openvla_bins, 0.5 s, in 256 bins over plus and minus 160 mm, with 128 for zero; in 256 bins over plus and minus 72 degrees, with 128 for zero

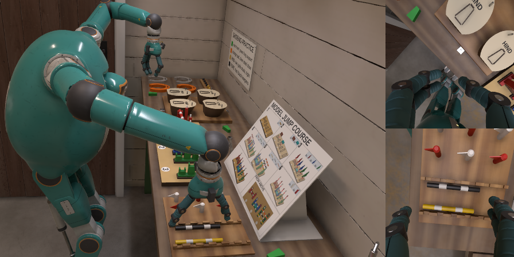R 20 234 941, -12 82 56, 95 -8 32, 126, tips 0 -76 146, 12 74 147, -12 74 147. L -192 -266 1695, -8 90 43, 80 31 -51, 28, tips 0 23 145, 12 -22 146, -12 -22 147. Base. Camera 685, 9 -90 -42

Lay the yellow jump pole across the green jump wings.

127 148 129 128 134 132 255 128 128 128 128 128 128 128 128 128 128 128 128 128 128 128 57 128 128 128 128 128 128 128 128 128 128 128 128
